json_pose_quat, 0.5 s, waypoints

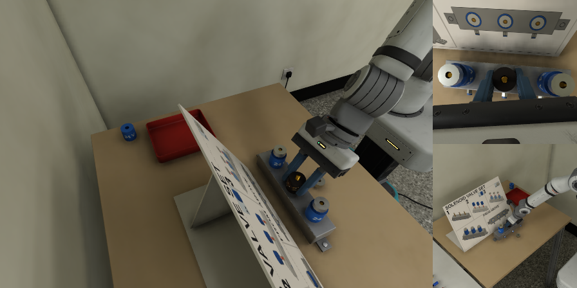R 580 139 60, 48 6 -87, 13 -99 0, 33. Base. Camera 854 316 514, -28 -58 -76, -90 43 1
{"arm": {"position": [0.580, 0.139, 0.060], "rotation": [0.015, -0.966, -0.063, -0.251], "gripper": 0.033}, "base": [0.000, 0.000, 0.000]}

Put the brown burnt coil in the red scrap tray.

{"arm": {"position": [0.581, 0.139, 0.091], "rotation": [0.015, -0.966, -0.063, -0.252], "gripper": 0.001}}
